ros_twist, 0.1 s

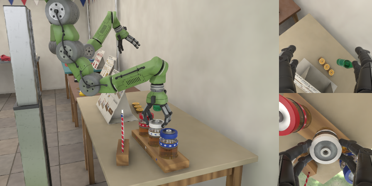R 442 -387 135, 0 0 -100, 69 -72 -1, 56, tips 19 -35 146, 18 37 146, -18 37 146, -18 -36 146. L 551 381 415, 51 13 -85, 63 -73 26, 126, tips 18 74 147, 18 -74 147, -18 -74 147, -18 74 147. Base. Camera 34 -1336 543, 31 92 -25, 94 -33 -1

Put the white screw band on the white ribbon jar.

right_twist: {linear: {x: 0.000, y: 0.000, z: 0.000}, angular: {x: 0.00, y: 0.00, z: 0.00}}
right_gripper: {position: 0.041}
right_thumb: {thumb_x: 0.000, thumb_y: 0.000, thumb_z: 0.000}
right_index: {index_x: 0.000, index_y: 0.011, index_z: 0.000}
right_middle: {middle_x: 0.000, middle_y: 0.010, middle_z: 0.010}
right_ring: {ring_x: 0.000, ring_y: -0.020, ring_z: 0.010}
left_twist: {linear: {x: 0.000, y: 0.000, z: 0.000}, angular: {x: 0.00, y: 0.00, z: 0.00}}
left_gripper: {position: 0.126}
left_thumb: {thumb_x: 0.000, thumb_y: -0.010, thumb_z: 0.000}
left_index: {index_x: 0.000, index_y: 0.010, index_z: 0.000}
left_middle: {middle_x: 0.000, middle_y: 0.010, middle_z: 0.000}
left_ring: {ring_x: 0.000, ring_y: -0.011, ring_z: 0.000}
cmd_vel: {linear: {x: 0.000, y: 0.000}, angular: {z: 0.00}}
